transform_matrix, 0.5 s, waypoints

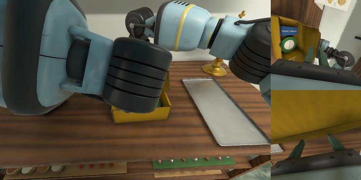R 638 -88 138, 7 -1 -100, 5 100 -1, 80. L 518 -38 246, 87 -4 -48, 48 -2 87, 18. Base. Head -8 41. Camera 220 -12 427, 74 -11 -66, -14 -99 0
right matrix: -0.996 0.054 0.069 0.638 0.053 0.998 -0.012 -0.088 -0.069 -0.009 -0.998 0.138; gripper: 0.080
left matrix: 0.047 0.484 0.874 0.518 0.999 -0.024 -0.040 -0.038 0.002 0.875 -0.484 0.246; gripper: 0.018
base: 0.000 0.000 0.000
head: -0.145 0.722

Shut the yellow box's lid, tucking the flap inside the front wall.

right matrix: -0.996 0.052 0.068 0.638 0.051 0.999 -0.013 -0.089 -0.068 -0.010 -0.998 0.138
left matrix: 0.048 0.608 0.793 0.491 0.999 -0.034 -0.034 -0.059 0.006 0.793 -0.609 0.265; gripper: 0.000
